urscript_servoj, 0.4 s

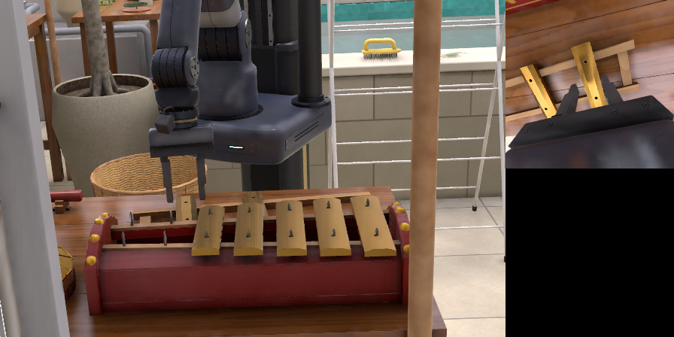R joints -17 39 106 7 26 -23, 446 134 58, 14 10 -99, 55 -83 -1, 46. Torso joints 472. Base. Camera 1581 895 585, -83 -45 -34, -47 88 -5
servoj([-0.3018, 0.6742, 1.8583, 0.1301, 0.4493, -0.3934])
rq_move(148)
set_torso([0.472])
set_base([0.000, 0.000, 0.0000])

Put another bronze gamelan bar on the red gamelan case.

servoj([-0.3020, 0.6837, 1.8583, 0.1329, 0.4414, -0.4027])
set_base([0.000, 0.000, -0.0001])
